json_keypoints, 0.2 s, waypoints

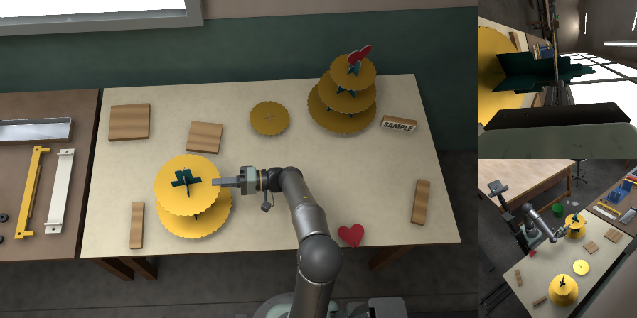R 264 -426 196, 100 0 0, 0 0 100, 2. Base. Camera 181 51 1314, 1 -44 -90, -100 4 -3
{"arm": {"points": [144.0, -425.2, 195.8, 264.0, -425.5, 185.2, 263.9, -425.6, 207.4]}, "base": [0.0, 0.0, 0.000]}

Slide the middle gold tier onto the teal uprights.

{"arm": {"points": [144.0, -425.1, 170.6, 264.1, -425.5, 160.4, 264.0, -425.5, 181.3]}, "base": [0.2, 0.0, 0.000]}
